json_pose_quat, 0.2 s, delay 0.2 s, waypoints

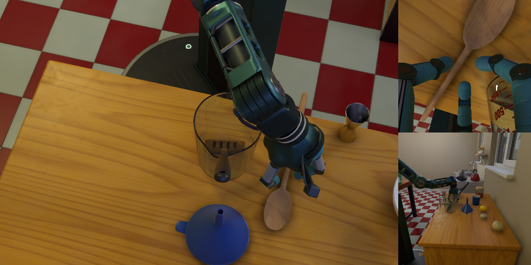R 148 527 42, 0 0 -100, 68 -73 0, 35, tips 0 -26 152, 22 13 152, -22 13 152. Camera 543 842 1132, -25 -38 -89, -85 52 2
{"arm": {"position": [0.148, 0.527, 0.042], "rotation": [0.001, 0.930, 0.368, -0.002], "gripper": 0.035, "thumb": [0.000, -0.026, 0.152], "index": [0.022, 0.013, 0.152], "middle": [-0.022, 0.013, 0.152]}}

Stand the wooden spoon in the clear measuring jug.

{"arm": {"position": [0.146, 0.528, 0.016], "rotation": [0.000, 0.929, 0.369, 0.000], "index": [0.022, 0.012, 0.152], "middle": [-0.022, 0.012, 0.152]}}
